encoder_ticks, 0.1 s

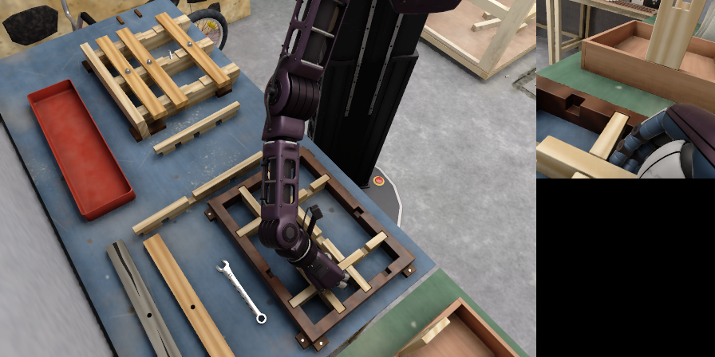R joints 30 24 -23 36 88 -58 -56, 490 -196 34, -24 41 -88, 86 51 0, 16, tips 13 24 105, 20 52 105, 6 52 105, -8 36 47, -18 35 43. Torso joints 830. Base. Camera 779 -386 875, -55 6 -84, 11 99 1
2388,2322,1788,2454,3049,1391,1407,16,13,24,105,20,52,105,6,52,105,-8,36,47,-18,35,43,830,0,0,2048

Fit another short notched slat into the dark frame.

2381,2329,1787,2476,3046,1390,1424,24,13,18,105,20,58,105,6,58,105,-8,36,46,-18,35,43,830,0,0,2048
